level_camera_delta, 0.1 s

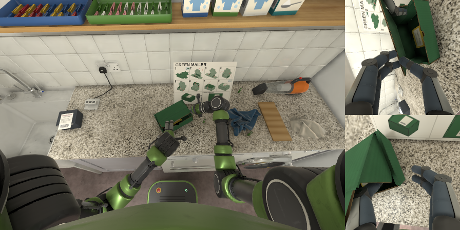R 135 762 468, -10 89 44, 98 3 17, 50, tips 0 -40 146, 12 27 146, -12 27 146. L -17 698 335, 2 49 87, 0 87 -49, 0, tips 0 2 142, 12 -18 149, -12 -9 145. Base. Head 0 60. Camera 895, 0 87 50, 100 0 0

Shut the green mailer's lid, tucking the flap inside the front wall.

R422507539479501489471t500530493i500500500m500501500 L496501494499500501500t500483490i500527487m500514493 B500500500
